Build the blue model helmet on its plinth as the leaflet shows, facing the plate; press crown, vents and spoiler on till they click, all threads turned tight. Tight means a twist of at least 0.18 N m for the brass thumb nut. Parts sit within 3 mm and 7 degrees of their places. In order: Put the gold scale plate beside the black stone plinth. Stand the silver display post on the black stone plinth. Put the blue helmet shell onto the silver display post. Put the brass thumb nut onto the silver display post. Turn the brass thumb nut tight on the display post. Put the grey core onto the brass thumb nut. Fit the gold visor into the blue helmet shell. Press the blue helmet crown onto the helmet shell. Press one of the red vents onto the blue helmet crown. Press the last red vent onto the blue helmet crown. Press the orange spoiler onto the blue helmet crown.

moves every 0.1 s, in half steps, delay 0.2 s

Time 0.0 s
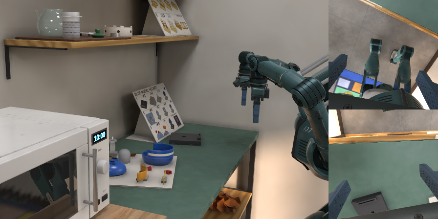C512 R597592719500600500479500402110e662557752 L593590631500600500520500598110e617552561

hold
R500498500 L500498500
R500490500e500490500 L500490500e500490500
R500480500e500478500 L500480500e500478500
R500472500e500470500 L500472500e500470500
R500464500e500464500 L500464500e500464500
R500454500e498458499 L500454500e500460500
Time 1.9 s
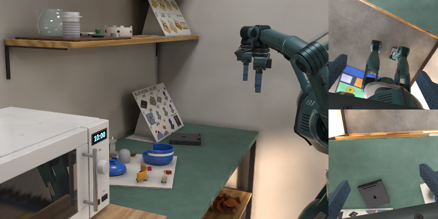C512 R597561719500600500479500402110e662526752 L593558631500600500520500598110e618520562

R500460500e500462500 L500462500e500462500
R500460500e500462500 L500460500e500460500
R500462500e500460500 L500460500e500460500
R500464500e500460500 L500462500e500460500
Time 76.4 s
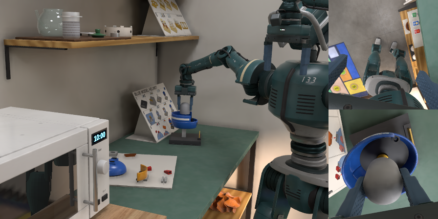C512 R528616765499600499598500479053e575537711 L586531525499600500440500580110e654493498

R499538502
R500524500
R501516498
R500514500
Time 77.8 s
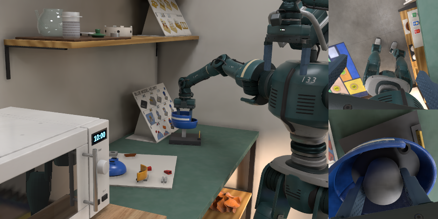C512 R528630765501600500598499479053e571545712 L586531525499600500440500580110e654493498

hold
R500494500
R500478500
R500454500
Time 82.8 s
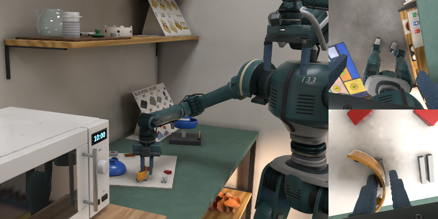C512 R486649621500600501600500492012e534588678 L586531525499600500440500580110e654493498

R500496500
R500480500
R503460506
R513448539
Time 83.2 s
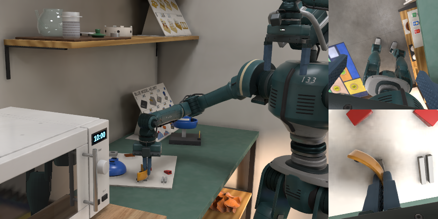C512 R486648621500600501600500492003e534588678 L586531525499600500440500580110e654493498

R523446569
R525454577
R526464575
R524466569
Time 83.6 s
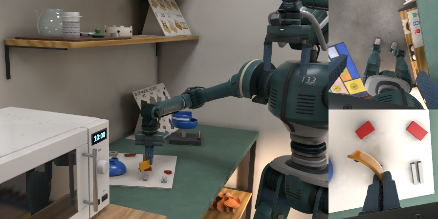C512 R489637631500600500600501492003e537573691 L586531526499600500440500580110e654493498

R526464570e518314517
R530462579e531326501
R530456593
R534454602
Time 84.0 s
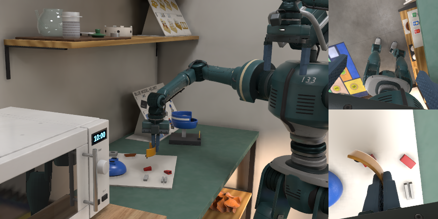C512 R495630648500600501600500492003e542536696 L586531525499600500440500580110e654493498

R537452610
R539452609
R539456609500502500500
R539460614
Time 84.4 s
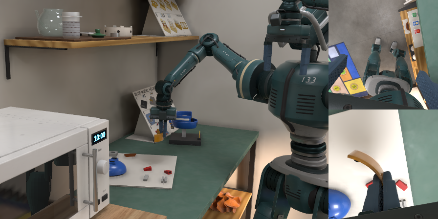C512 R503620671500600500600500491003e558515696 L586531525499600500440500580110e654493498

R539466614501500498500
R541474615e563496518
R541480615501500498500e556506518
R542486617e548512516
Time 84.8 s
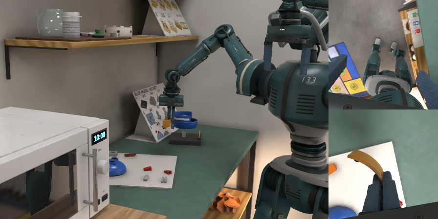C512 R512611696500600500600500490003e573511700 L586531525499600500440500580110e654493498

R541490619501502498500e534512513
R540494616e523514512
R541496619
R540500616500500500500
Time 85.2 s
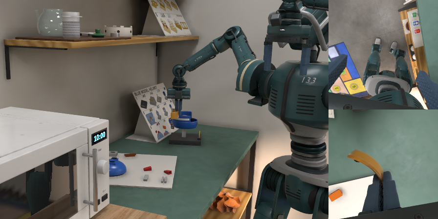C512 R521608722500600500599500489003e582514703 L586531525499600500440500580110e654493498

R540500616
R540500616502502501500
R539500614
R537502606
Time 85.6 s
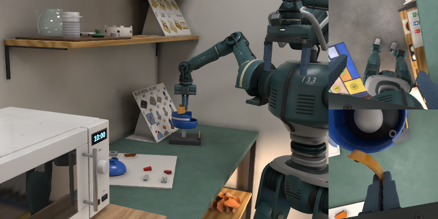C512 R530608749500600500599500489003e584523708 L586531525499600500440500580110e654493498

R529502586
R520500560
R511500535
R503500515
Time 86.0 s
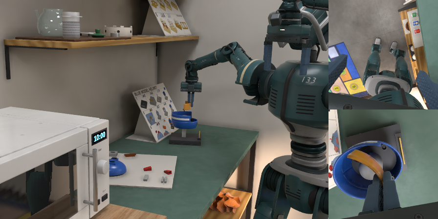C512 R537608770500600501599500488003e579534711 L586531526499600500440500580110e654493498

R500500504500502500500
hold
R500500500500500500500
R506502494
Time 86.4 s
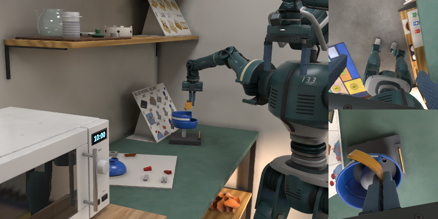C512 R538608773500600501599500487003e578536712 L586531525499600500440500580110e654493498

R516504479
R526508464e552466496
R535516455502500501500
R530530460
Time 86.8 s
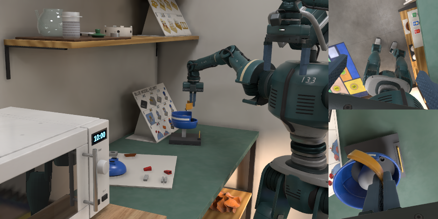C512 R541609770501600501599500488003e584531711 L586531526499600500440500580110e654493498

R516544479
R503546495
R497534501
R499518502
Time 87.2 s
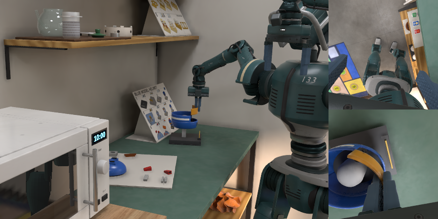C512 R546616763500600502599500488003e590530711 L586531525499600500440500580110e654493498

R500514500
R500516500
R500518500
R500516500
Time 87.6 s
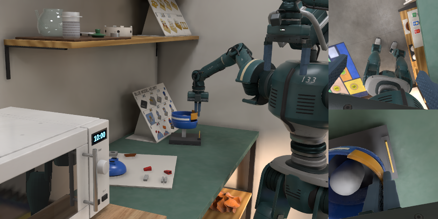C512 R546621764500600502599500488003e589533712 L586531525499600500440500580110e654493498

hold
hold
hold
R497504501501500498537
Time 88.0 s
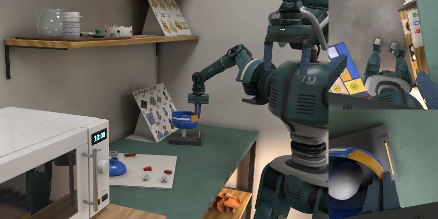C512 R546623764500600502599500488003e589533712 L586531525499600500440500580110e654493498

hold
R497502501
R500496500
R501478498
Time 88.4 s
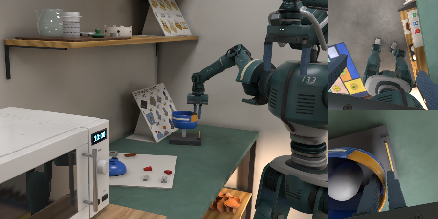C512 R545624764501600502599500488022e588533712 L586531526499600500440500580110e654493498

R497458496500498500500
R481448476498490499500
R461454450498482499500
R442476426500474500500e496466486
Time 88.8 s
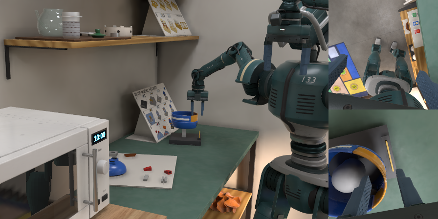C512 R544616761501600502600500491040e589528710 L586531526499600500440500580110e654493498

R430500411500466500500e487480491
R424512403498464499500
R423512402498464499500
R424512403500464500500
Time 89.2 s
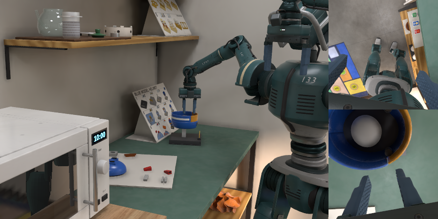C512 R529614742501600502599499515040e585522708 L586531525499600500440500580110e654493498

R423512402499464502500e457504495
R423512402497464501500e454514498
R424512403498464499500e447518497
R423512402500464500500e442522494
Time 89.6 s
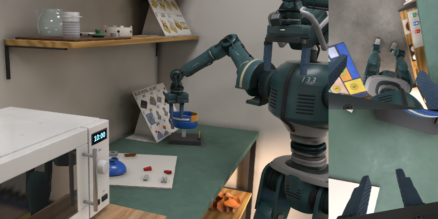C512 R512616721500600501591499542040e575522706 L586531525499600500440500580110e654493498

R423510405500466500500e440530493
R423510402500464500500e437540491
R424512403499464502500e438546490
R424512403497466501500e435558486
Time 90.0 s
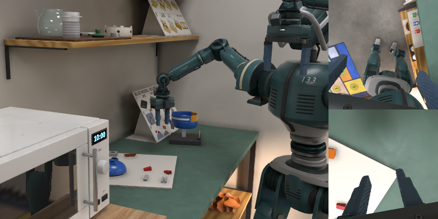C512 R495619699501600501576499565040e561529705 L586531525499600500440500580110e654493498

R423512402498464499500e429574480
R423512405500464500500e430586474
R424512403499466502500e431594463
R424512403499466502500
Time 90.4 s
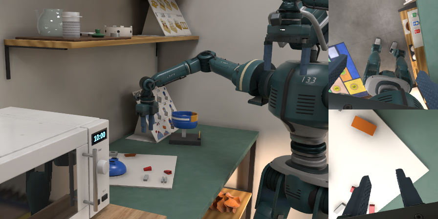C512 R478622677501600501555499584040e546545700 L586531525499600500440500580110e654492498

R424514403500464500500
R424514403500464500500
R425514402499464502500
R431520412499468502500
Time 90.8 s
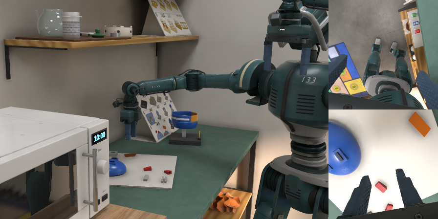C512 R461624655501600500530500595040e530566684 L586531526499600500440500580110e654493498

R441528423500472500500
R463534451499482502500
R483534480501492503500
R494522499
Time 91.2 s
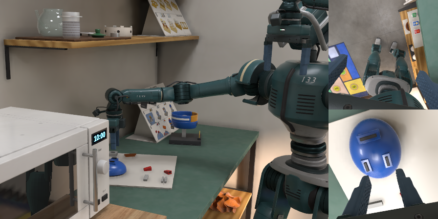C512 R449630638501600500510500600040e519573663 L586531525499600500440500580110e654493498

hold
hold
hold
hold
hold
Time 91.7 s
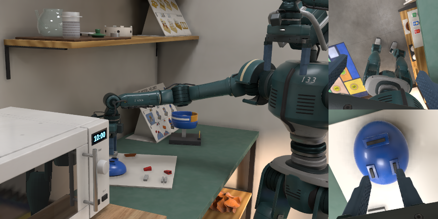C512 R448633638500600500509500600040e519574662 L586531525499600500440500580110e654493498

R499500502
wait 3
R498508499500498500538
R498516499
R497518501500498500500
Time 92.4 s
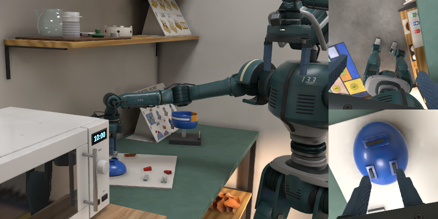C512 R448633638500600500509500600040e519574661 L586531525499600500440500580110e654493498

R496518500
R498522499500498500500
R498524499
R500526500
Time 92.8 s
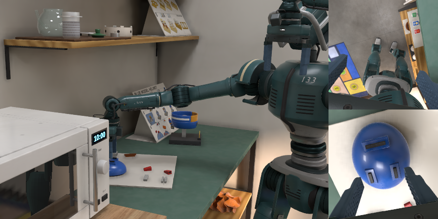C512 R447637638500600500507500600074e519575659 L586531525499600500440500580110e654493498

R500522500
R500512500
R500504500
hold
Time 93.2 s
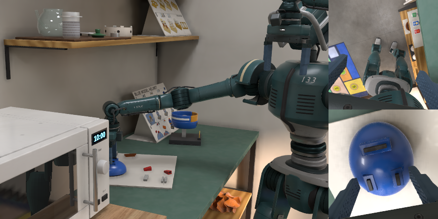C512 R447642638500600500507500600078e519577658 L586531525499600500440500580110e654493498

hold
R500500500500500500460
R501502498500500500460
R501502498500500500460
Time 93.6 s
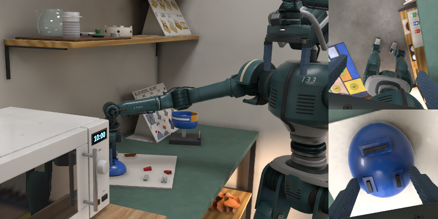C512 R447642638500600500507500600076e519577658 L586531525499600500440500580110e654493498

R500502500500500500460
R500500500498500499490
R501500503500500500490
R509494516500500500490
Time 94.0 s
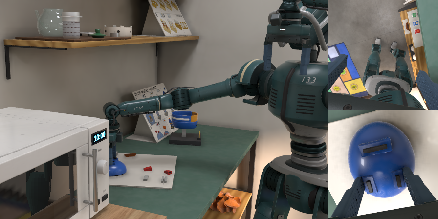C512 R447642638500600500507500600061e519577658 L586531525499600500440500580110e654493498

R522484536
R537474558
R550464576500502500500
R559458590
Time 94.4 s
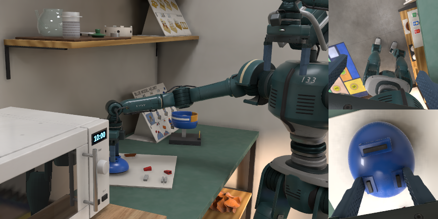C512 R452639645500600500507500600061e523576669 L586531525499600500440500580110e654493498

R562456596500502500500
R564456597
R564456597
R564456597
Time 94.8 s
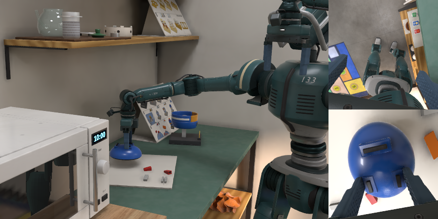C512 R466631666500600500508500600061e535562691 L586531526499600500440500580110e654493498

R564456597
R564456597500502500500
R564456597e564418520
R566456598e565438519
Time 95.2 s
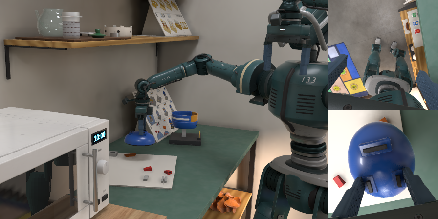C512 R480621688500600500509500600061e549538701 L586531525499600500440500580110e654493498

R566458598
R564458597500502500500
R563458599
R566456598501502498500
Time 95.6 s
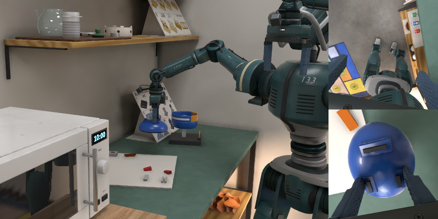C512 R494612710499600500510500599061e563526704 L586531525499600500440500580110e654493498

R566458598
R564458597500502500500
R563460595
R560468591501502498500
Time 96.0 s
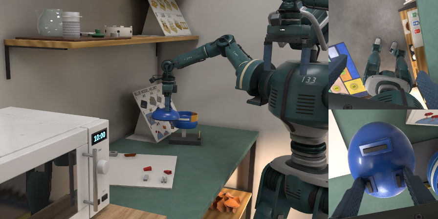C512 R509602732500600500511500599061e574522706 L586531525499600500440500580110e654493498

R554480581e524516510
R534504552e512520511
R516522525
R504518509
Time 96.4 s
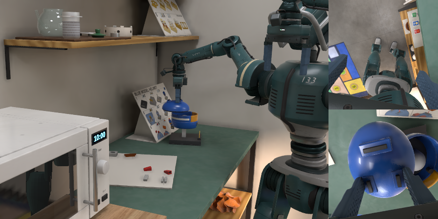C512 R520598749500600500512500599061e580524708 L586531526499600500440500580110e654493498

R499506502500500500500
hold
hold
hold
hold
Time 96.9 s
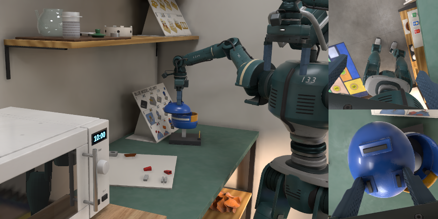C512 R520601750501600500512500599061e579526709 L586531525499600500440500580110e654493498

R501498498
hold
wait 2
R509500514
R521500529
